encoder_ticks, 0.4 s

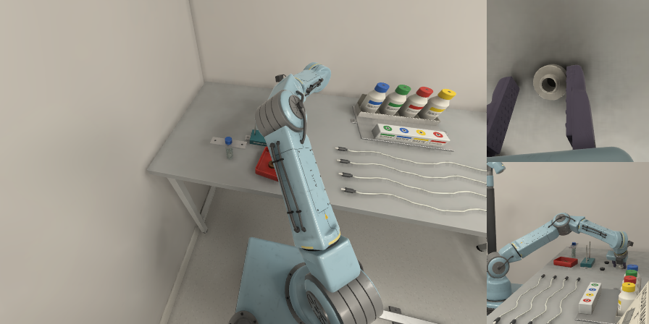R joints -37 58 -63 73 52 103 44, 697 179 16, 14 53 -84, 97 -26 0, 44. Torso joints 369. Camera 13 200 489, 60 12 -79, 20 -98 0
1633,2709,1328,2878,2636,3217,2543,44,369

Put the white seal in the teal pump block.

1630,2709,1325,2879,2635,3213,2545,0,369
